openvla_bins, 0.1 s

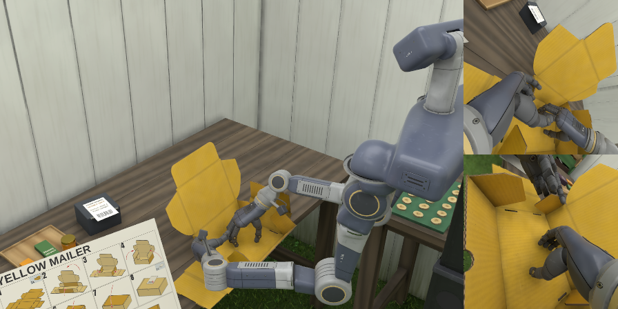R 46 283 1690, -1 86 50, -97 12 -23, 56, tips 15 10 125, 21 80 125, 4 83 125, -12 82 122, -27 81 111. L -50 247 1580, 44 -35 83, 85 -15 -51, 45, tips 15 -5 124, 17 -87 126, 6 -44 75, -10 -40 66, -22 -39 60. Base. Camera 1904, 0 -87 -50

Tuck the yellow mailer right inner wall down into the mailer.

128 128 128 128 128 128 142 128 129 128 128 128 128 128 128 128 128 128 128 128 128 128 134 133 125 131 127 133 121 128 128 128 127 128 128 128 128 128 128 128 128 128 128 128 128 128 128
